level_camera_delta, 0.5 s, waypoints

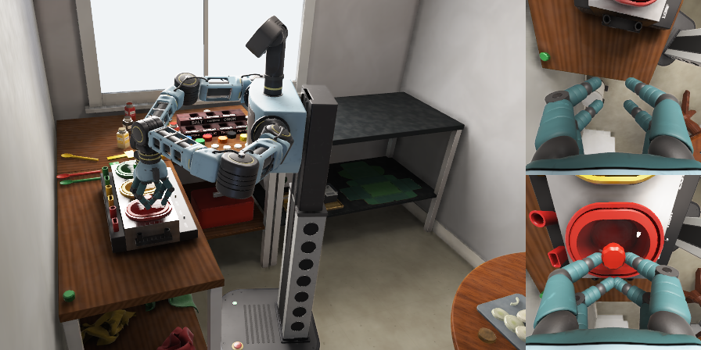R -333 855 1292, 1 100 -2, 92 0 39, 24, tips 19 -20 129, 19 20 130, -19 5 125, -19 -4 125. L -272 735 1114, 1 100 0, 86 -1 51, 31, tips 18 23 131, 19 -24 131, -19 -23 131, -19 23 131. Base. Camera 1013, 3 49 87, 100 -6 0

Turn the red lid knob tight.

R478503507500653501485t500537478i500449457m500467471r500533471 L500500500500500500501t500500500i500500500m500500500r500499500 B500500500
